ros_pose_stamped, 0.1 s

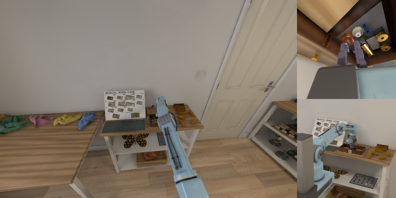R 795 -16 851, 6 0 -100, -88 47 -5, 17. Base. Camera 30 176 1535, 85 -8 -52, -10 -100 0
pose: {position: {x: 0.7952, y: -0.0159, z: 0.8508}, orientation: {x: -0.515, y: 0.856, z: -0.013, w: 0.025}}
gripper: {position: 0.0170}
base: {forward: 0.0000, left: 0.0000, turn_left: 0.000}

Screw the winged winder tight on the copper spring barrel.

pose: {position: {x: 0.7967, y: -0.0160, z: 0.8508}, orientation: {x: -0.517, y: 0.855, z: -0.013, w: 0.025}}
base: {forward: 0.0000, left: 0.0001, turn_left: 0.000}
